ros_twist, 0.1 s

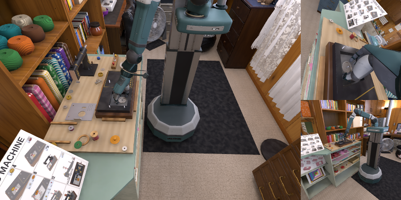R 491 -403 942, -5 -5 -100, 78 -63 -1, 31, tips 15 15 125, 15 78 126, 6 43 74. Base. Camera 1076 -255 1606, -66 0 -75, -2 100 2

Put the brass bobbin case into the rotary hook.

twist: {linear: {x: -0.007, y: -0.004, z: 0.069}, angular: {x: 0.00, y: 0.00, z: 0.00}}
gripper: {position: 0.031}
thumb: {thumb_x: 0.000, thumb_y: 0.000, thumb_z: 0.000}
index: {index_x: 0.000, index_y: 0.000, index_z: 0.000}
middle: {middle_x: 0.000, middle_y: 0.000, middle_z: 0.000}
cmd_vel: {linear: {x: 0.000, y: 0.000}, angular: {z: 0.00}}
